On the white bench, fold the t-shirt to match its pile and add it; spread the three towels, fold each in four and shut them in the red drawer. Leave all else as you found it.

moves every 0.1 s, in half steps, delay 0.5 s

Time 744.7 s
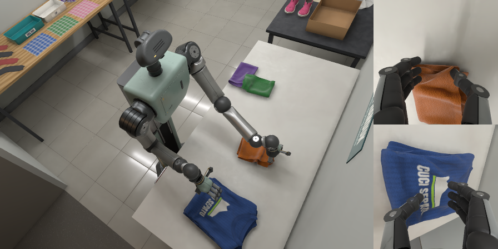C557 R487828344538590478578456456050t500465645i523533647m500533647r477533647e402807414 L585852404523597511449522417059t500539645i523462647m500462647r477462647e510785458

L500470507495500503500
L493476516491500505500
L487478525490500506500
L482480535488498507500
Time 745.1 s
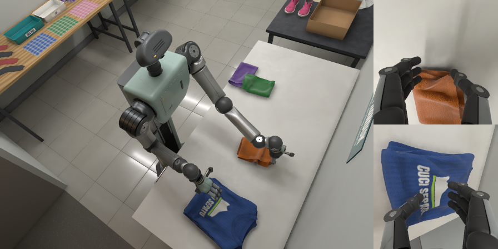C557 R487828344538590478578456456050t500465645i523533647m500533646r477533647e402807414 L587847402523597511449521417059t500539645i523462647m500462647r477462647e512783457

L476482538488498507500
L474486542491498508500
L471488541491500508500
L473492540490498506500
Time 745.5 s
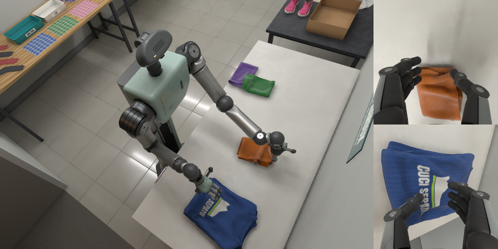C557 R487828344538590478578456456050t500465645i523533647m500533646r477533647e402807414 L587842404520598506448516416059t500539645i523462647m500462647r477462647e512786462

L475496536491498508500
L474498535491498508500
L473502533492498510500
L471506532492498510500
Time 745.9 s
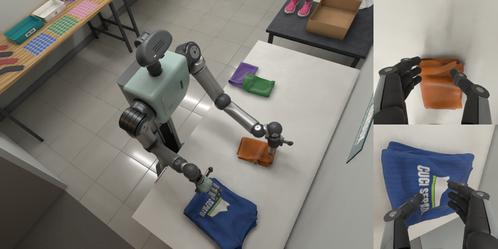C557 R487827344538590478578456456050t500465645i523533647m500533646r477533647e402806414 L581838413514599497448505414059t500539645i523462647m500462647r477462647e509793472

L469506533492498510500
L469508533493498507500
L467512534493498507500
L469514533494500509500
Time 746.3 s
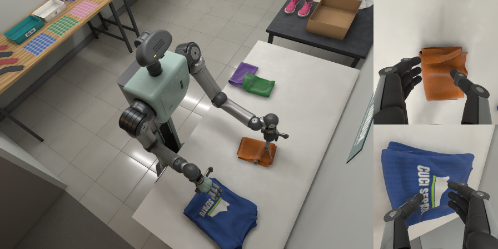C557 R487827344538590478578456456050t500465645i523533647m500533647r477533647e402807414 L576838421509599490450496414059t500539645i523462647m500462647r477462647e504797478

L470514531494498509500
L481510519
hold
L498498501
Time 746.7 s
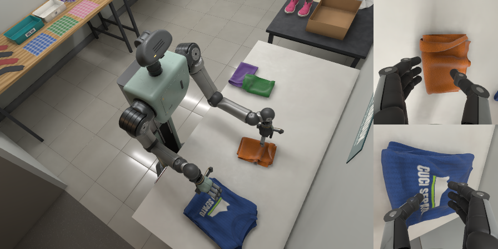C557 R487827344538590478578456456050t500465645i523533647m500533646r477533647e402807414 L569840428503599484452487413059t500539645i523462647m500462647r477462647e497801483

hold
L498500501t500498500i500502500m500502500r500502500
L500506500t500497500i500501500
L500516500499500503500t500493499i500503500m500504500r500503500
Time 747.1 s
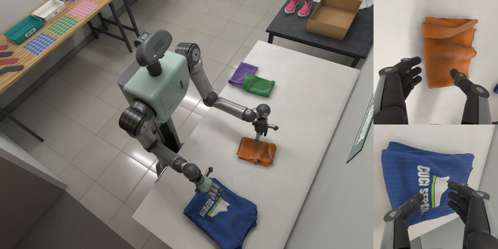C557 R487827344538590478578456456050t500465645i523533647m500533646r477533647e402807414 L565843432499598481453483413059t500539645i523462647m500462647r477462647e493803484

L502524499500498504500t500499500i500501500m500501500r500501500
L503528498500496504500i500501500
L502530499500496504500t500502500
L503532501501496506500
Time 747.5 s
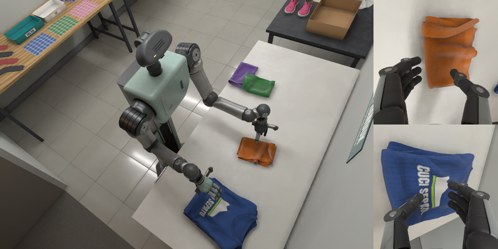C557 R487827344538590478578456456050t500465645i523533647m500533646r477533647e402807414 L565843432499598481453483413058t500538645i523463647m500463647r477463647e493803484

L502532499501496506500
L503528501500496504500
L503524501499498503500
L503520501499498503500
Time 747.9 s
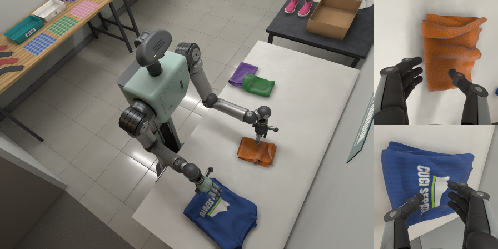C557 R487828344538590478578456456050t500465645i523533647m500533646r477533647e402807414 L566850431496598481455481412054t500537645i523464647m500465647r477465647e492803480

L500510500
hold
L498498501
hold
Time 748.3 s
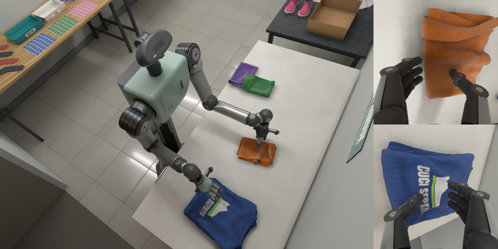C557 R487827344538590478578456456050t500465645i523533647m500533646r477533647e402807414 L567856431492598481458480411055t500537645i523464647m500465647r477465647e492801475

hold
L498500501
hold
L498502501
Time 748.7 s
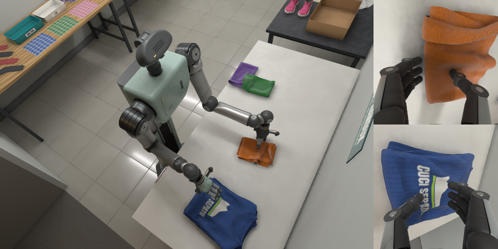C557 R487827344538590478578456456050t500465645i523533647m500533646r477533647e402807414 L567858431492598481459479411055t500537645i523464647m500465647r477465647e492801474

hold
hold
L497500499
L497502499
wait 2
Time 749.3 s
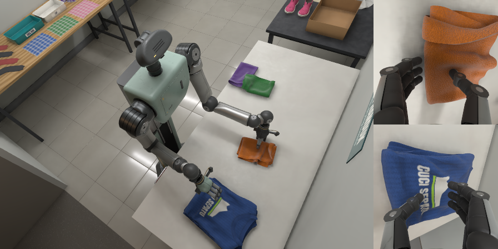C557 R487827344538590478578456456050t500465645i523533647m500533646r477533647e402807414 L567858431492598481459479411055t500537645i523464647m500465647r477465647e492801473

hold
hold
L498500501
L498502501
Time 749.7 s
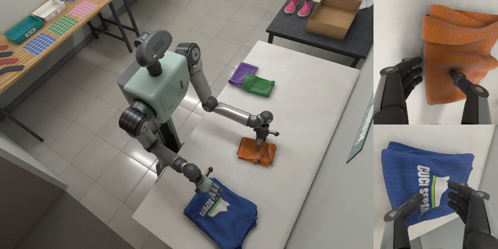C557 R487827344538590478578456456050t500465645i523533647m500533646r477533647e402807414 L567859431492598481459479411055t500537645i523464647m500465647r477465647e492801473

hold
L500500500
L500502500
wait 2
Lt500501500
Lr500499500
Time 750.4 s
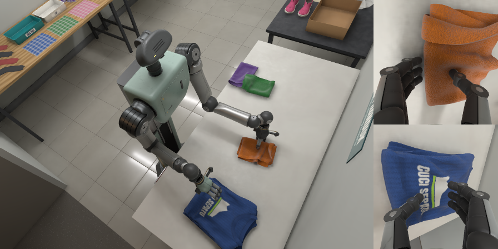C557 R487827344538590478578456456050t500465645i523533647m500533646r477533647e402807414 L567859431492598481459479411055t500537645i523464647m500465647r477465647e492801473

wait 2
L497502499t500497500i500503500m500504500r500504500
L495500496t500495500i500505500m500505500r500505500
L494500494m500505500
L494500494t500495500i500505500m500505500r500505500
L494500494t500495500i500505500m500505500r500505500
L496500493t500495500i500505500m500505500r500505500
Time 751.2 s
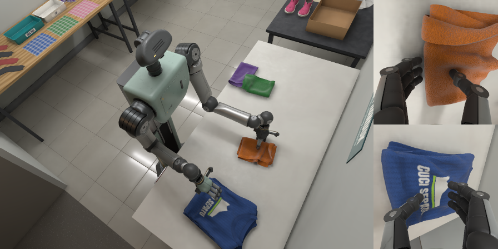C557 R487827344538590478578456456050t500465645i523533647m500533646r477533647e402807414 L567860431492598481459480411053t500537645i523465647m500466647r477466647e492801473

L496500493t500495500i500505500m500505500r500505500
L496500493t500495500i500505500m500505500r500505500
L494500494t500495500i500505500m500505500r500505500
L494500494t500495500i500505500m500505500r500505500
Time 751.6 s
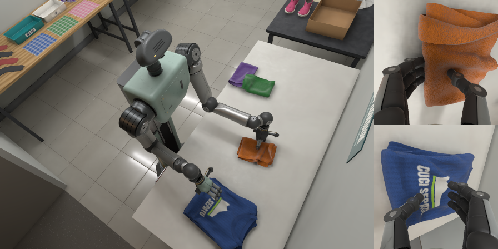C557 R487827344538590478578456456050t500465645i523533647m500533646r477533647e402807414 L566860429492598481459479411042t500531645i523471647m500472647r477472647e491801472

L495500496t500495500i500505500m500506500r500505500
L497500495t500496500i500505500m500506500r500506500
L496500493t500496500i500505500m500506500r500506500
L494502494t500496501i500505500m500506500r500506500
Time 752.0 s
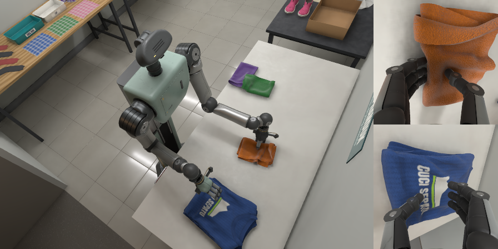C557 R487827344538590478578456456050t500465645i523533647m500533646r477533647e402807414 L565860427492598481459479411032t500526645i523476647m500477647r477477647e491800471

L495502496t500496501i500505500m500506500r500506500
Lt500495500i500505500m500507499r500506499
Lt500494499i500506499m500507499r500507499
Lt500498499i500506499m500508499r500507499
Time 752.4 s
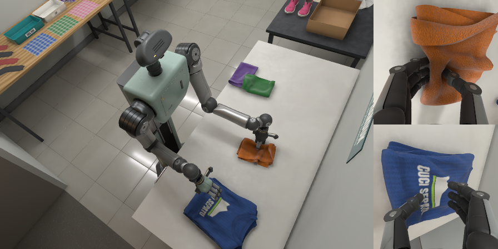C557 R487827344538590478578456456050t500465645i523533647m500533646r477533647e402807414 L564860426492598481459479411022t500522645i523481647m500482647r477482647e491800471

Li500506499
Li500506500m500502499r500506499
Lt500498499i500505500r500506499
Li500506500r500506499
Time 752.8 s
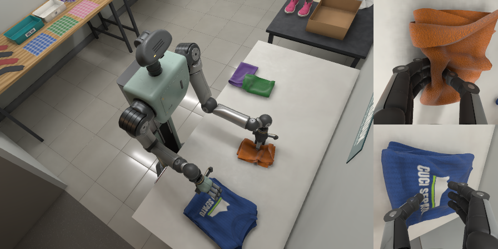C557 R487827344538590478578456456050t500465645i523533647m500533647r477533647e402807414 L564860425492598481459479411018t500521646i523485647m500485648r477487647e491800470

Lt500498499i500507499r500506499
Li500507499r500507499
Lt500498499i500508499r500507499
Lt500498499i500508499r500507499
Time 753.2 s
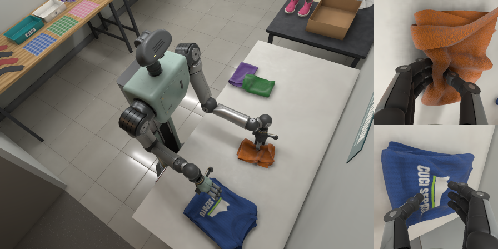C557 R487827344538590478578456456050t500465645i523533647m500533646r477533647e402807414 L564860425492598481459479411018t500523646i523488647m500486647r477490647e491800470

L498504501i500508499r500507499
Lt500489497i500507497m500505498r500507497
Lt500479492i500510494m500510496r500511494
Lt500472488i500514492m500513495r500514492
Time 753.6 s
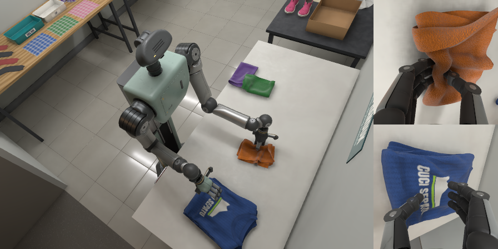C557 R487827344538590478578456456050t500465645i523533647m500533646r477533647e402807414 L564860425492598481459479411020t500524646i523493648m500487647r477493648e491800470

L497502502
Lt500476490i500511494
hold
hold
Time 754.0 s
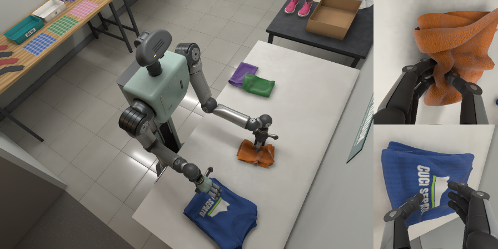C557 R487827344538590478578456456050t500465645i523533647m500533647r477533647e402807414 L564860425492598481459479411015t500523645i523496647m500490646r477497647e491800470

hold
L497492499
L494484499
L494478499502500499500
L495474496
L494468494501500497500
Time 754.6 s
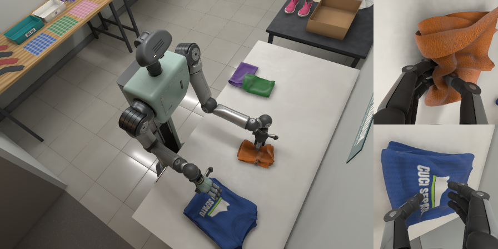C557 R487827344538590478578456456050t500465645i523533647m500533647r477533647e402807414 L564860425492598481459479411012t500521644i523498645m500491645r477498646e490800470

L494464494
L492464495501498497500
L491462494501498494500
L490460495500500493500
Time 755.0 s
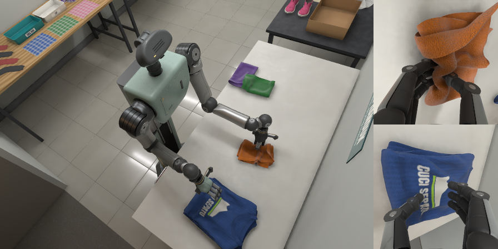C557 R487828344538590478578456456050t500465645i523533647m500533646r477533647e402807414 L564856425492598482459480411011t500520644i523498645m500491645r477498646e492801473

L488456496500500493500
L485456495499498494500
L485458495499498491500
L483458496499500491500
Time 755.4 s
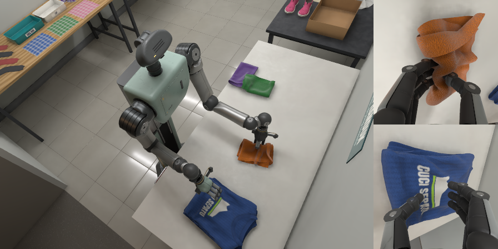C557 R487827344538590478578456456050t500465645i523533647m500533647r477533647e402807414 L562848423495598483459482410011t500519644i523498645m500491646r477498646e494802477

L480456498499500491500
L481456500499498491500
L481458500500498493500
L479460501499500494500
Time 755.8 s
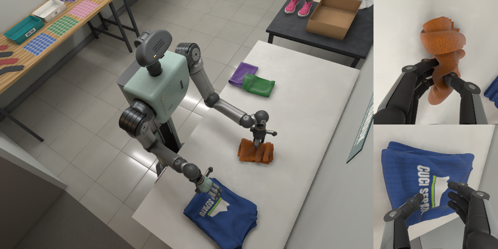C557 R487827344538590478578456456050t500465645i523533647m500533646r477533647e402807414 L560839421502598483459485410011t500519644i523498645m500491646r477498646e496802484

L479462501499500494500
L478466502500500493500
L480468503500498493500
L480470503499498494500
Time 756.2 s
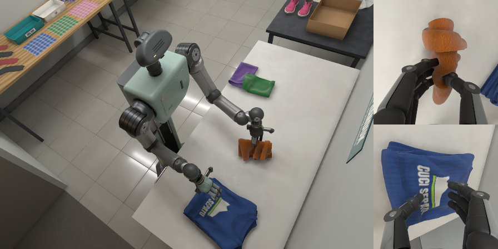C557 R487827344538590478578456456050t500465645i523533647m500533646r477533647e402807414 L556830421509598483459488410011t500519644i523498645m500491646r477498646e500802491

L482472502500500496500
L485474502500500496500
L487478501500500496500
L490488504
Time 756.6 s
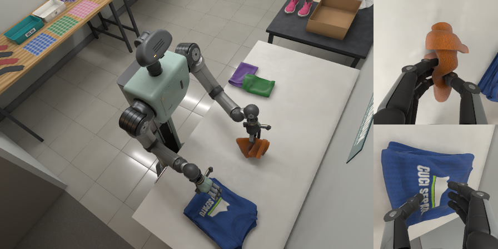C557 R487827344538590478578456456050t500465645i523533647m500533646r477533647e402807414 L552823421514597483459490409011t500519644i523498645m500490646r477498646e504800497

hold
L498498501
hold
hold
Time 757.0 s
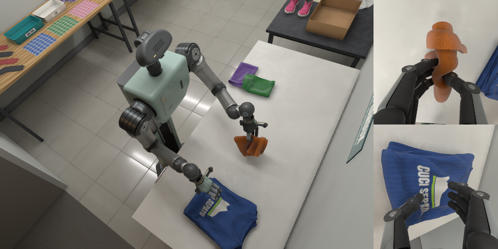C557 R487827344538590478578456456050t500465645i523533647m500533646r477533647e402807414 L550818421518597482459491409011t500519644i523498645m500490646r477498646e508799500

hold
hold
hold
hold
